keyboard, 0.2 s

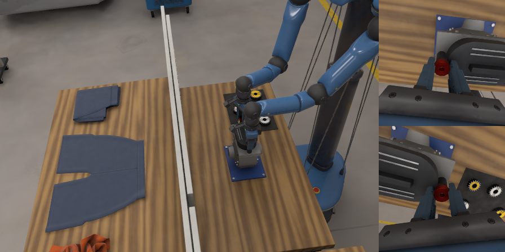R 170 1340 1337, 0 100 1, -54 -1 84, 28. L 189 1341 1158, 0 100 0, -3 0 100, 29. Base. Camera 1582, -5 72 69, 100 7 0

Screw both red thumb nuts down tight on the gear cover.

R> e23 x28 L> e23 x29
